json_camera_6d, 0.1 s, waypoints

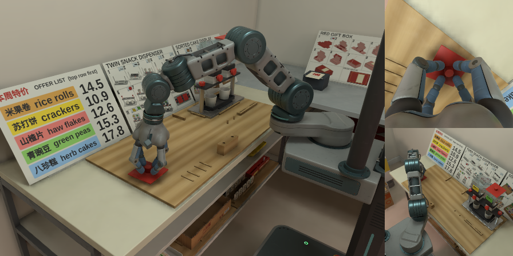R -138 119 997, -14 88 45, -70 -41 59, 34, tips 0 -27 157, 27 0 158, 0 27 158, -27 0 158. Base. Camera 607, 2 -89 -45
{"arm": {"position": [-0.138, 0.119, 0.997], "rotation": [-0.704, 0.231, -0.672, -0.697, -0.410, 0.589], "gripper": 0.034, "thumb": [0.000, -0.027, 0.157], "index": [0.027, 0.000, 0.158], "middle": [0.000, 0.027, 0.158], "ring": [-0.027, 0.000, 0.158]}, "base": [0.000, 0.000, 0.000]}

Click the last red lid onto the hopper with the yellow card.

{"arm": {"position": [-0.138, 0.119, 0.997], "rotation": [-0.704, 0.230, -0.672, -0.697, -0.410, 0.589], "gripper": 0.035, "thumb": [0.000, -0.026, 0.157], "index": [0.026, 0.000, 0.157], "middle": [0.000, 0.027, 0.158], "ring": [-0.026, 0.000, 0.157]}, "base": [0.000, 0.000, 0.000]}
